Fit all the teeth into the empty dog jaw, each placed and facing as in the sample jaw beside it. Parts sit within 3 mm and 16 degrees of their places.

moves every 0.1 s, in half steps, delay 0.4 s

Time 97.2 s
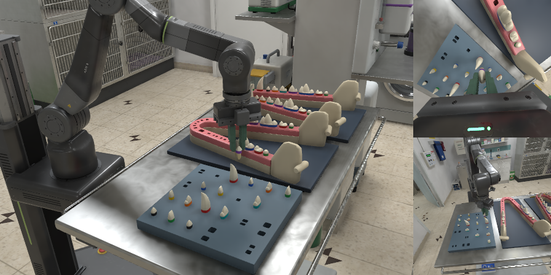C527 R515625487500600500593500538015e437528520

R490520592502466500500
R492524565500476502500
R495524540500486500500
R498516517
hold
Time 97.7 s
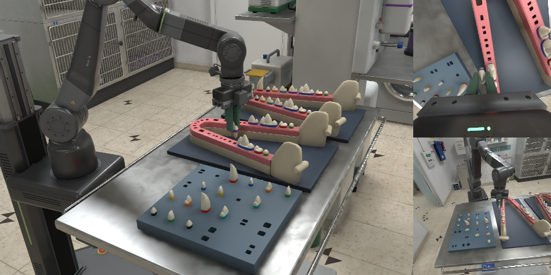C527 R513628518500600500572500569015e433525532

R498498498
hold
hold
hold
R497498497
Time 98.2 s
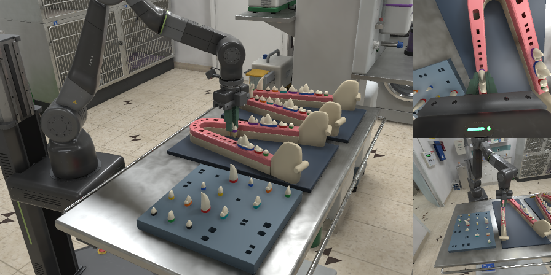C527 R513632523500600500567500574015e434526534

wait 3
R498512498
R498526498
R498532498
R496528499
R496522501
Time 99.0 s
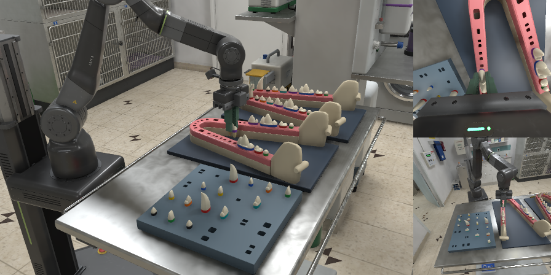C527 R513632523500600500568500574015e435526534

R498520500
R498516498
R498510498
hold
hold
